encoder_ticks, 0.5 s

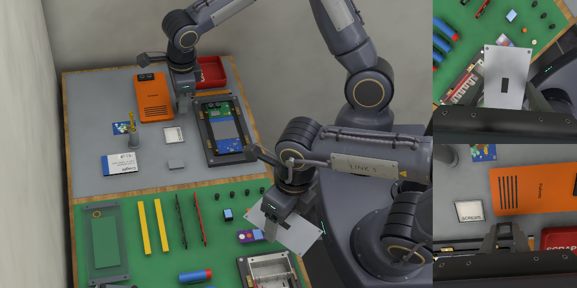R joints 18 33 29 90 -38 69 15, 501 -231 36, 0 0 -100, 17 -98 0, 27. L joints -28 -2 -6 119 -20 72 -14, 311 178 121, 0 0 -100, -68 -73 0, 75. Torso joints 398. Base. Camera 512 827 1069, -7 -67 -74, -100 5 4
2254,2424,2382,3072,1611,2829,2215,27,1734,2027,1975,3399,1824,2863,1889,75,398,0,0,2048

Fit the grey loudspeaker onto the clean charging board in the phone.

2153,2346,2409,3182,1653,2838,2362,19,1734,2027,1975,3399,1824,2863,1889,65,398,0,0,2048
